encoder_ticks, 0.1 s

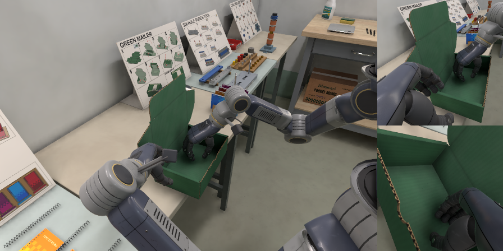R joints 26 42 -55 99 37 -81 1, 504 -43 817, 1 0 -100, 76 65 1, 25, tips 14 28 123, 21 68 125, 4 68 125, -13 70 121, -28 72 109. L joints 40 48 -28 88 82 -100 -13, 485 166 943, -21 -50 -84, -71 67 -22, 46, tips 15 -16 124, 21 -77 125, 4 -78 125, -12 -78 122, -27 -79 109. Torso joints 475. Base. Camera 211 515 1402, 42 -69 -59, -86 -52 0
2347,2521,1419,3171,2471,1122,2064,25,14,28,123,21,68,125,4,68,125,-13,70,121,-28,72,109,2501,2595,1729,3052,2982,915,1896,46,15,-16,124,21,-77,125,4,-78,125,-12,-78,122,-27,-79,109,475,0,0,2048

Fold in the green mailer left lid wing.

2349,2511,1411,3162,2466,1129,2058,23,15,29,123,21,66,125,4,69,125,-13,70,121,-28,72,109,2519,2569,1752,3064,2979,934,1966,46,15,-17,124,21,-77,125,4,-77,125,-12,-78,122,-27,-80,109,474,0,0,2048
